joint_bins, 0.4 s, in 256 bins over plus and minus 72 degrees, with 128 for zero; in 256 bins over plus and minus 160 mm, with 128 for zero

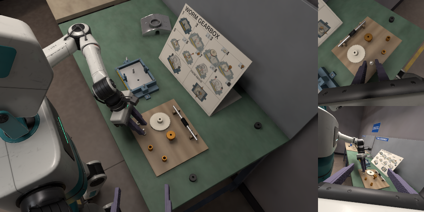R joints -31 34 64 134 -45 81 -55, 280 -266 234, 47 87 -12, 88 -45 14, 128. L joints 85 29 -86 126 -113 80 58, 398 4 55, 32 -27 -91, -64 -77 0, 32. Torso joints 339. Base. Camera 250 -445 936, 25 48 -84, 88 -48 -2

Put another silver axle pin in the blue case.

128 128 128 128 128 128 128 255 125 128 125 128 123 126 128 63 128 128 128 128
